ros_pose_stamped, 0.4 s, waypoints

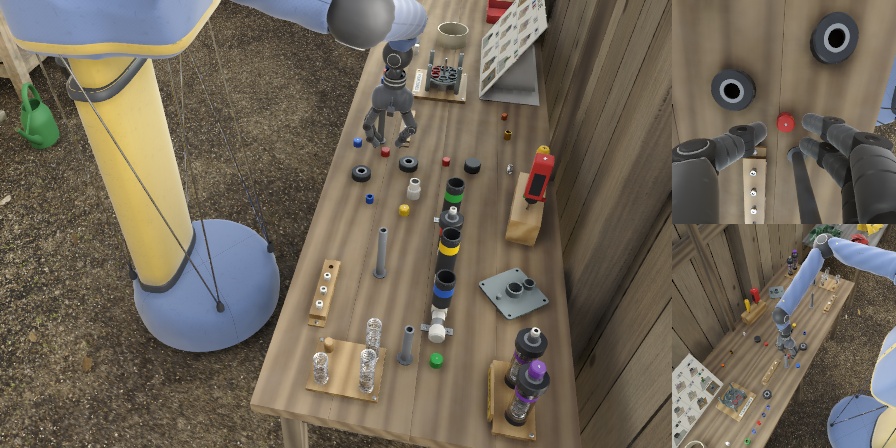R 657 -10 56, -3 0 -100, -100 4 3, 39, tips 0 -31 176, 15 30 179, -15 30 178. Base. Camera 720 -1337 1019, -11 70 -70, 99 16 0
pose: {position: {x: 0.6572, y: -0.0100, z: 0.0559}, orientation: {x: 0.691, y: -0.723, z: -0.011, w: 0.010}}
gripper: {position: 0.0391}
thumb: {thumb_x: 0.0000, thumb_y: -0.0314, thumb_z: 0.1762}
index: {index_x: 0.0152, index_y: 0.0303, index_z: 0.1786}
middle: {middle_x: -0.0152, middle_y: 0.0300, middle_z: 0.1779}
base: {forward: 0.0000, left: 0.0000, turn_left: 0.000}

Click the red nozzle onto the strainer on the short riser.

pose: {position: {x: 0.6561, y: -0.0100, z: 0.0355}, orientation: {x: 0.691, y: -0.723, z: -0.011, w: 0.010}}
gripper: {position: 0.0293}
thumb: {thumb_x: 0.0000, thumb_y: -0.0274, thumb_z: 0.1762}
index: {index_x: 0.0152, index_y: 0.0243, index_z: 0.1776}
middle: {middle_x: -0.0152, middle_y: 0.0250, middle_z: 0.1779}
